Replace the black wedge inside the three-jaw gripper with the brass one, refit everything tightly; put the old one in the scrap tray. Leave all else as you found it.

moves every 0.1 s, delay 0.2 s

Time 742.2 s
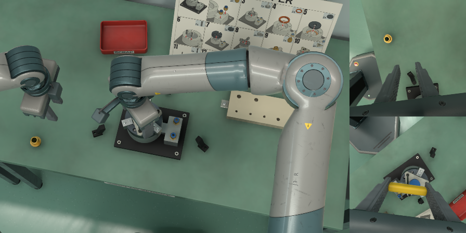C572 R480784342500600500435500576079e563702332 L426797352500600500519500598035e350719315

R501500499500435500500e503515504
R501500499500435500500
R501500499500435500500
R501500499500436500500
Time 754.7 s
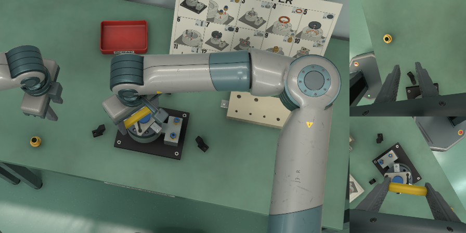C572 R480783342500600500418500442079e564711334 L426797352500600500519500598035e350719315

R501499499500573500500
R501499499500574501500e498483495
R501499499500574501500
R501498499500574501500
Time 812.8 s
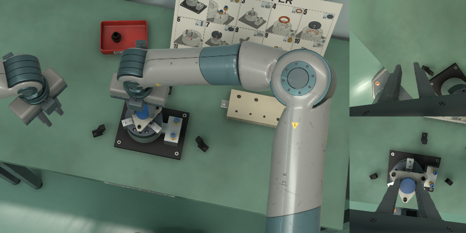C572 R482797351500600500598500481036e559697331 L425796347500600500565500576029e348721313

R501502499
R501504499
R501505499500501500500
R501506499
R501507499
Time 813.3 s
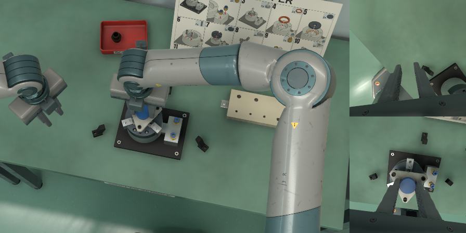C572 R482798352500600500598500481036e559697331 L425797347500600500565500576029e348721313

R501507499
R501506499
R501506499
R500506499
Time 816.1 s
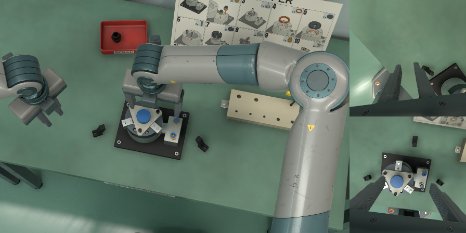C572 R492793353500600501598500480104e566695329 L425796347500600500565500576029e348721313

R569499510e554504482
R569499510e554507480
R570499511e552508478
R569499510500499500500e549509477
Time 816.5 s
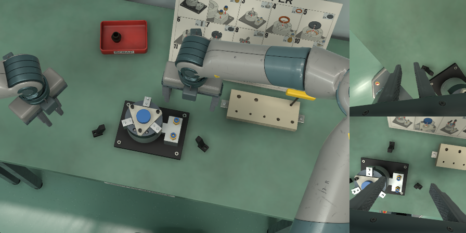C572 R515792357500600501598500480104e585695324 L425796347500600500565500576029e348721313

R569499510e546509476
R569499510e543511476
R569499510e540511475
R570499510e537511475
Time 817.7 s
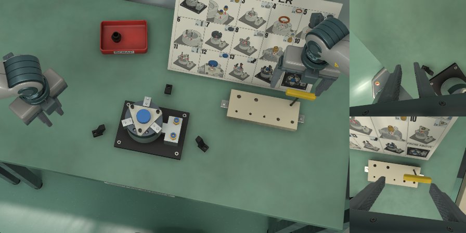C572 R582794368499600500598501481104e626705299 L425796347500600500565500576029e348721312

hold
hold
hold
hold
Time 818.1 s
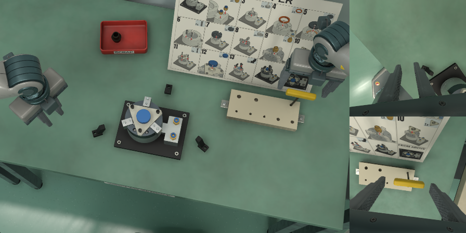C572 R586799369500600500598500481104e628709298 L425796347500600500565500576029e348721312

hold
hold
R499499499
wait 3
R501499498501500501500
R502501496502500503500
R504504495503500504500
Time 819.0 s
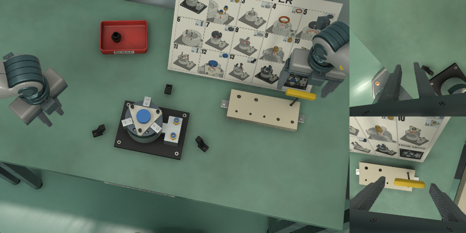C572 R586799369500600500598500481104e628709298 L425796347500600500565500576029e348721313

R504508495503500504500
R503516497503500502500
R500524499e500510504
R499527500
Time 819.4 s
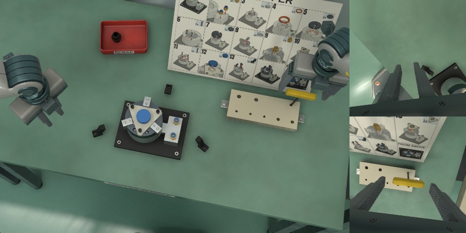C572 R587801368496600503598504481104e631710295 L425796347500600500565500576029e348721313

R498524500
R500516499
R500507499
hold
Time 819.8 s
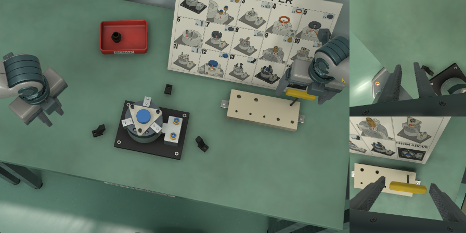C572 R587810368496600504598505481104e631713296 L425797347500600500565500576029e348720313

hold
R500499499500500500460
R500499499500500500460
R500499499500500500460
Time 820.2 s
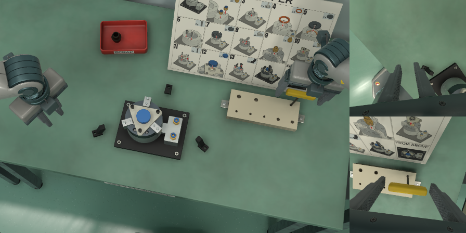C572 R587811368496600504598505481104e631714296 L425796347500600500565500576029e348720313

R500499499500500500490
R500498499500500500490
R500493499500500500490
R500486498
R500474498
R500463498499500499500
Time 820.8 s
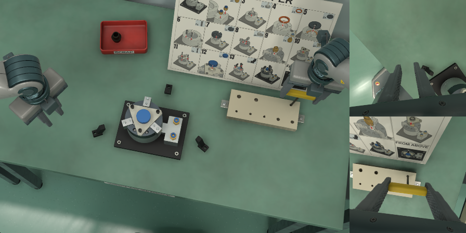C572 R587810368496600504598505481079e631714296 L425796347500600500565500576029e348720313

R499450498498499498500
R496440497498498498500e491471499
R490434497498496498500e487467501
R484435496497494498500
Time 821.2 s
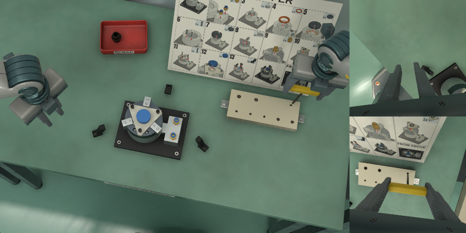C572 R587800368497600504598504481079e632710295 L425796347500600500565500576029e348720313

R473446494497490498500
R464461493498486498500
R452478492499481499500
R444490492500478499500
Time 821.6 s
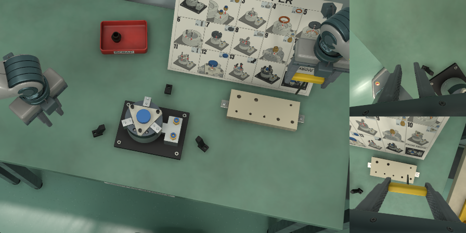C572 R582779367499600501599501488079e628699294 L425796347500600500565500576029e348721313

R438497491500476500500e472491525
R436499490500476500500
R435499490500476501500
R435499490500476501500
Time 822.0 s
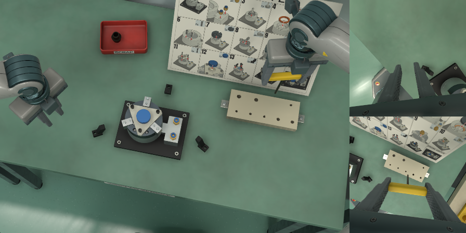C572 R567773365500600500600500508079e620695301 L425796347500600500565500576029e348721313

R436499490500475501500
R436499490500475501500e460497527
R436499490500475500500e459497526
R436499490500475500500e455497526
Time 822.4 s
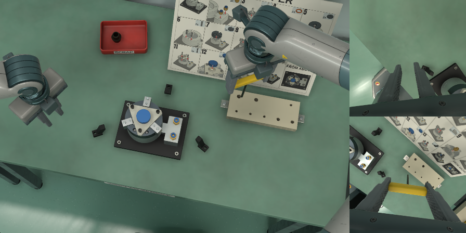C572 R546773362500600500593500536079e609692309 L425796347500600500565500576029e348721313

R436499490500475500500e454500526
R436500490500476501500e453501524
R436500490500476501500
R438501491500476501500
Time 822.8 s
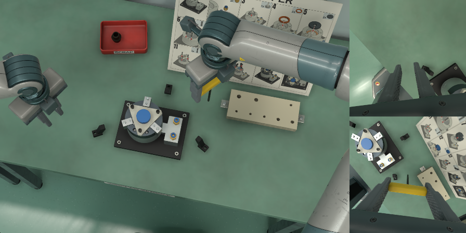C572 R521773359501600500577499564079e594691318 L425796347500600500565500576029e348721313

R443505491500478501500
R452512492500481501500
R468518494500487501500
R483520497
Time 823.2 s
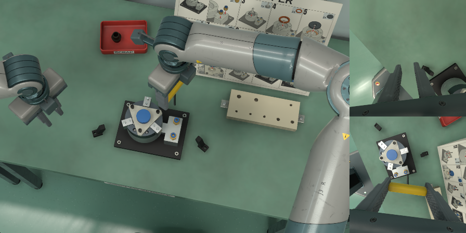C572 R500774356501600500556500583079e577692325 L425797347500600500565500576029e348721313

R494515498
hold
hold
hold
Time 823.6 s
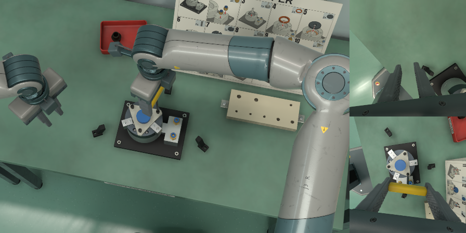C572 R491780355500600499546501589079e571696329 L425797347500600500565500576029e348721313

hold
hold
hold
R502499499
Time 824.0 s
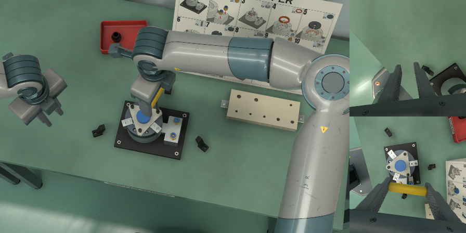C572 R491781355500600500546500589079e570696329 L425796347500600500565500576029e348721313

hold
R502499498
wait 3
R501499499
R501500500
R501502500
R501504499
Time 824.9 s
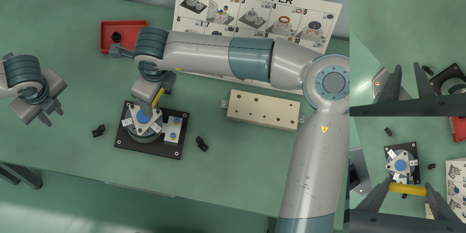C572 R491781355500600500546500589079e571696329 L425797347500600500565500576029e348721313

R501506498
R501506498
hold
hold
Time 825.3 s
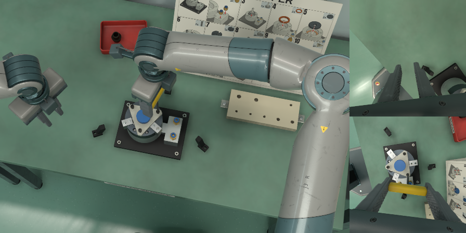C572 R491782355500600500546500589079e571697329 L425797347500600500565500576029e348721313

hold
R501501499500522500500e495492498
R501501499500544500500
R501501499500562500500
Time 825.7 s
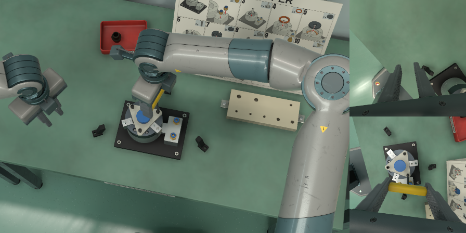C572 R491783355500600500546500589079e571698329 L425796347500600500565500576029e348721313

R501501499500568499500
R501501499500569499500
R501501499500570499500
R501501499500569500500
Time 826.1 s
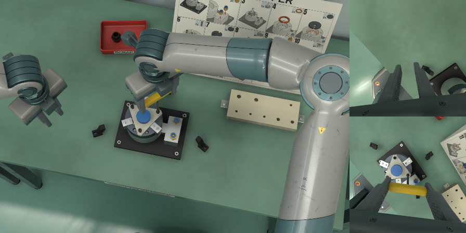C572 R491783355499600500587501548079e569692327 L425796347500600500565500576029e348721313

R502501499500570500500e485478491
R501501499500569500500
R501501499500570499500
R501501498500569499500
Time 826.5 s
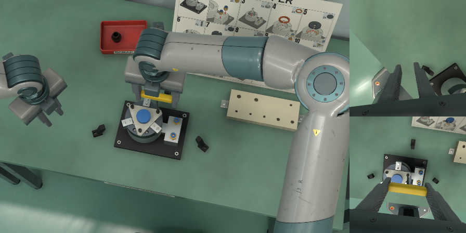C572 R492783355499600500596500471079e566686325 L425797347500600500565500576029e348721313

R501500499500565499500
R501496499500539499500
R501493499500508500500
R501492499501471500500
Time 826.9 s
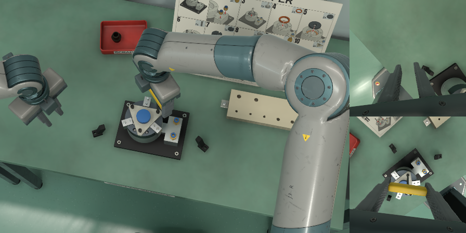C572 R492783355500600500546500411079e560677321 L425796347500600500565500576029e348721313

R501494499501447500500
R501497498501432500500
R500499499500427500500
R500499499500426500500
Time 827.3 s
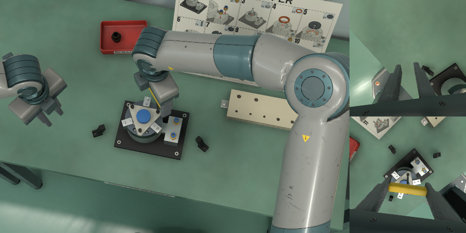C572 R492782355500600500549500413079e561678321 L425797347500600500565500576029e348721313

R500499499500426500500e512526512
R500499499500426500500
R500499498500425500500
R501500498500425500500e509524509
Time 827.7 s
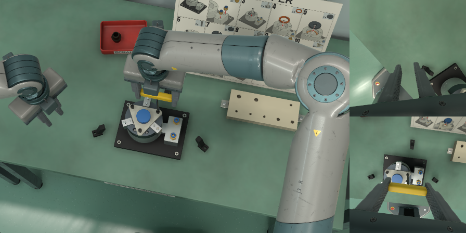C572 R491781355500600500599500490079e567687325 L425796347500600500565500576029e348721313

R501500498500425501500
R502500498500426500500
R501499498500426500500
R501499499500426500500e504520506
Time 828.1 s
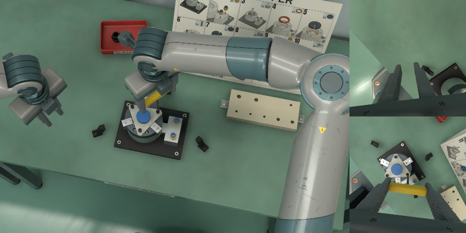C572 R491781355500600500579500561079e570694328 L425796347500600500565500576029e348721313

R501499499500425500500
R501499499500425500500
R501499499500425500500e503518505
R501499499500426500500
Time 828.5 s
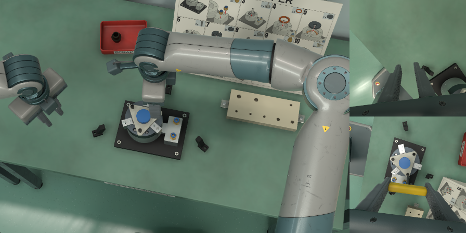C572 R491782355500600500493500600079e572701330 L425797347500600500565500576029e348721313

R501499498500426500500
R501499499500426500500
R501499499500425500500e501515504
R502499499500425500500
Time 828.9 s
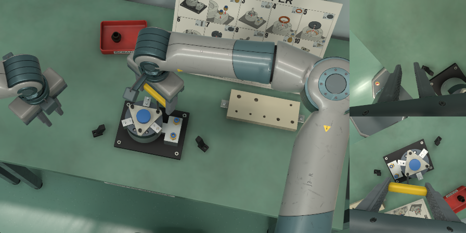C572 R492781355500600500426500568079e573707332 L425796347500600500565500576029e348721313

R502499499501425500500
R501499499501427500500
R501500499501430500500e498513503
R501503499500449500500
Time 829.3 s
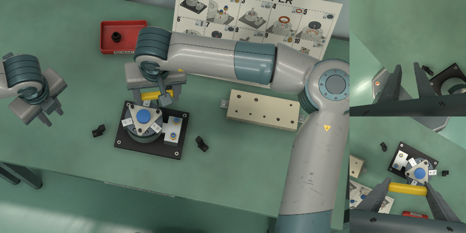C572 R492781355500600500403500476079e574712333 L425796347500600500565500576029e348720313

R501507499500472500500
R501507499
hold
hold
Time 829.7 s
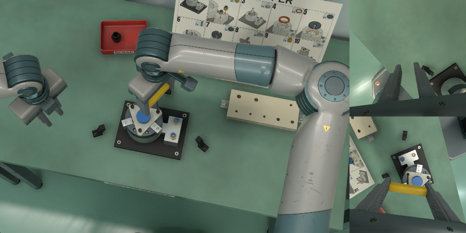C572 R492783355500600500437500422079e574716333 L425797347500600500565500576029e348721313

R501500499501523500500
R501500498501547500500e499493499
R501500498500566500500
R501501498500571500500
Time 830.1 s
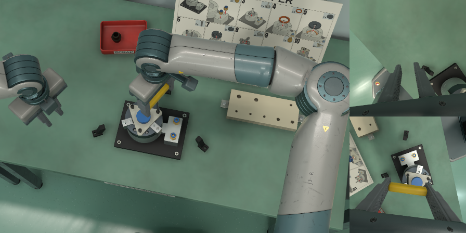C572 R492783355500600500435500424079e574716334 L425796347500600500565500576029e348721313

R501501499500572500500e498489498
R501501499500572500500
R501501499500573500500
R501501499500573500500e496487498
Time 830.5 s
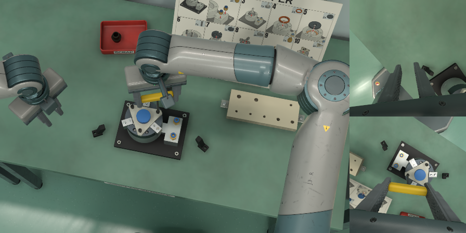C572 R492783355500600500400500492079e574713333 L425797347500600500565500576029e348721313

R500501499500573500500
R500501499500572500500
R500500499500572500500
R501501499500572500500e494486497
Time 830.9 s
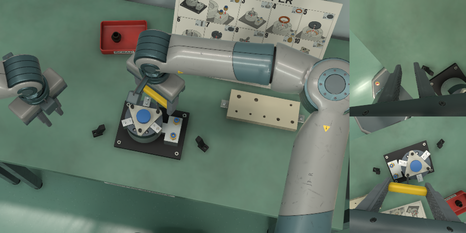C572 R492783355500600500428500569079e573708332 L425796347500600500565500576029e348720313

R501501499500573500500
R501501499500574500500
R501501499501575499500e492483496
R501501499500576499500
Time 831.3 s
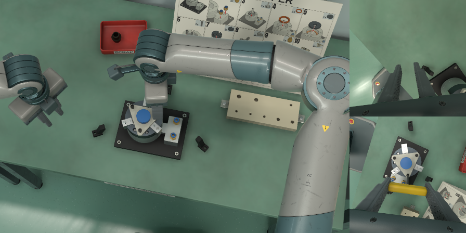C572 R491783355500600500504500600079e572703331 L425797347500600500565500576029e348721313

R501501499500576500500e490479494
R501501499500576500500
R501501499500576500500
R501501499500576499500
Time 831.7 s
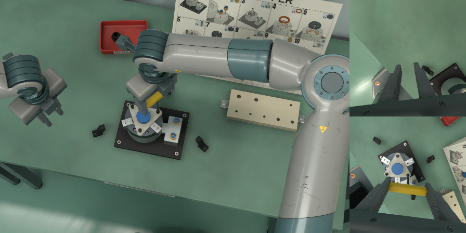C572 R491783355500600500572500569079e570697329 L425796347500600500565500576029e348721313

R501501499500576499500
R502501499500576500500e485477492
R502501499500576500500
R502501499500576500500
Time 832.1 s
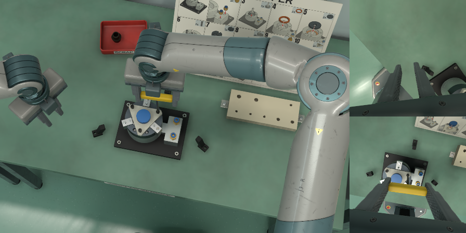C572 R491783355500600500597500477079e567689326 L425796347500600500565500576029e348721313

R501499499500561499500
R501495499500530499500
R501492499501493499500
R501492499501460500500
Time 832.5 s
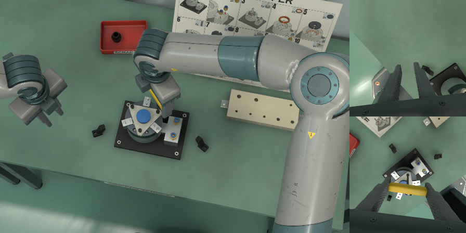C572 R492783355499600500553500415079e563681323 L425796347500600500565500576029e348721313

R501495499501439500500
R501498499500429500500
R500499499500426500500e511526511
R500499499500426500500
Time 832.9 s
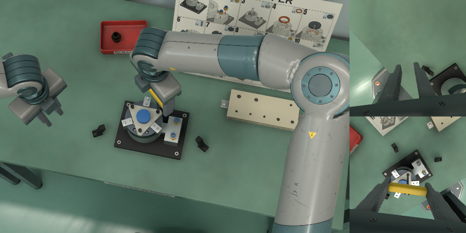C572 R492782355500600500560500420079e564682323 L425797347500600500565500576029e348720313

R500499498500426500500
R501499498500426500500
R501499498500426500500e507523509
R501500499500425500500
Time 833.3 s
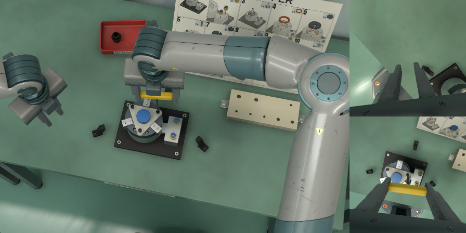C572 R491782355500600500600500493079e568691327 L425797347500600500565500576029e348721313

R500500498500425500500
R500500498500425500500e505520506
R501499498500426500500
R502499498500426500500
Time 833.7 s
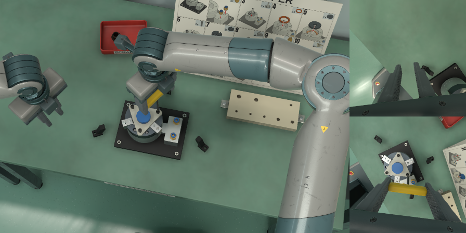C572 R491782355500600500561500579079e571698329 L425796347500600500565500576029e348720313

R502499499500426500500
R501499499500425500500e502518505
R501499499500425500500
R501499499500425500500
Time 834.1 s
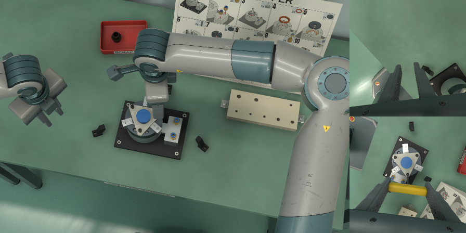C572 R492782355500600500479500598079e573704331 L425796347500600500565500576029e348721313

R501499498500425500500
R502499499500426500500e501513503
R502499499500426500500
R501499499500427500500
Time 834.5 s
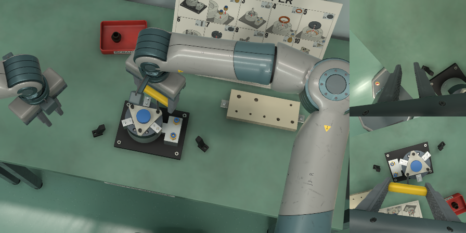C572 R492782355500600500417500556079e574710332 L425796347500600500565500576029e348721313

R501499499501428500500
R501499499501429499500
R501500499501436500500
R501505499500456499500
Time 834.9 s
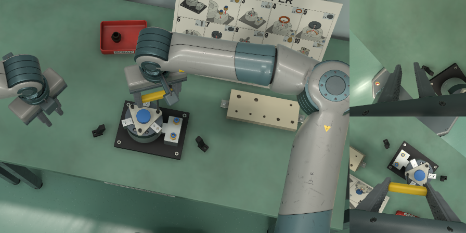C572 R492782355500600499404499474079e574714333 L425796347500600500565500576029e348721313

R501507499500478500500e500506501
R501506499
hold
hold
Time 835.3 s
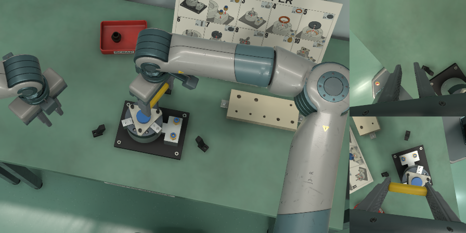C572 R492783355500600500442500418079e574718334 L425796347500600500565500576029e348721313

R501500499501524500500
R501500498500547500500
R501500498500566500500
R501500498500571500500
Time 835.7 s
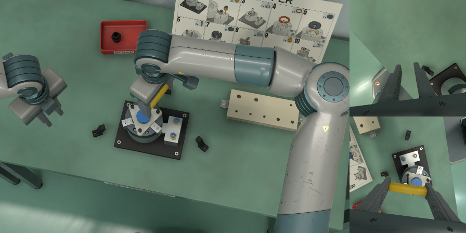C572 R492784355500600500439500420079e574717334 L425796347500600500565500576029e348721313

R501500499500573500500e499489498
R500500499500573500500
R500500499500573500500
R500500499500573500500
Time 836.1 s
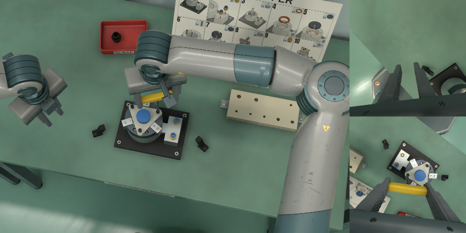C572 R492784355500600500401500487079e574714333 L425797347500600500565500576029e348721313

R501501499500573500500e497488498
R501500499500573500500
R501500499501573500500
R500500499501573500500
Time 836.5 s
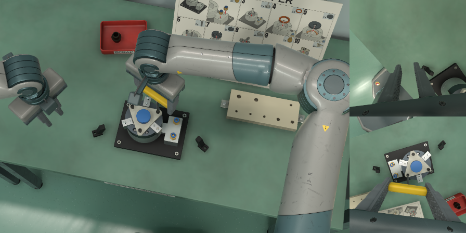C572 R491784355500600500425500566079e573710332 L425796347500600500565500576029e348721313

R501500499500573500500e495485497
R501500500500573500500
R501500500500573500500
R501500499500573500500
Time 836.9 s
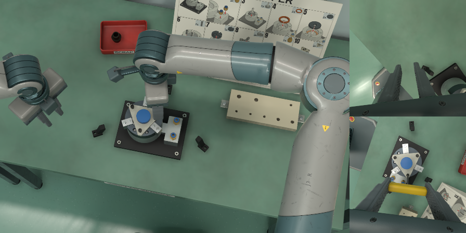C572 R491784355500600500501500600079e573705331 L425796347500600500565500576029e348721313

R501501499501573500500e493482495
R501501499501575500500
R501501499500576499500
R501501500500576500500
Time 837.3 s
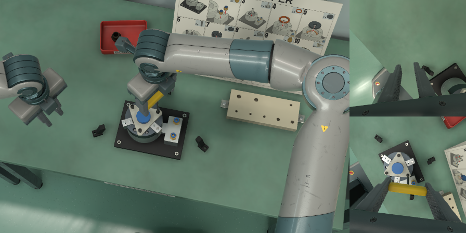C572 R491784355500600500576500565079e571699330 L425797347500600500565500576029e348720313

R501501500500576500500e489480494
R502501499500577500500
R502501499501577500500
R502501499500577499500
